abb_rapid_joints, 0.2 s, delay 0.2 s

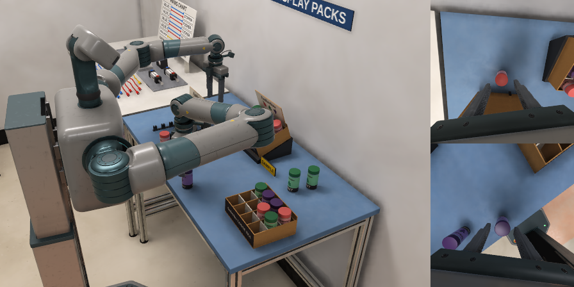R joints 94 -6 -98 114 -90 81 -22, 361 144 87, -1 -1 -100, -63 -78 1, 66. L joints 90 63 -87 72 -91 93 -150, 634 589 132, 0 0 -100, 36 -93 0, 66. Torso joints 683. Base. Camera 24 -1156 1025, 28 80 -53, 94 -33 0
T_ROB_R: MoveAbsJ [93.6,-5.9,-97.9,113.7,-89.8,81.3,-21.8], vmax, fine, tool0;
T_ROB_R: g_MoveTo 66.2;
T_ROB_L: MoveAbsJ [89.7,63.0,-86.9,72.2,-91.3,92.8,-149.8], vmax, fine, tool0;
T_ROB_L: g_MoveTo 66.2;
Set_torso [683.3];
Set_base [0.0,0.0,0.0];

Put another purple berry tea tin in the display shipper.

T_ROB_R: MoveAbsJ [92.9,-5.8,-98.6,113.9,-90.9,80.7,-21.6], vmax, fine, tool0;
Set_base [0.1,0.0,0.0];
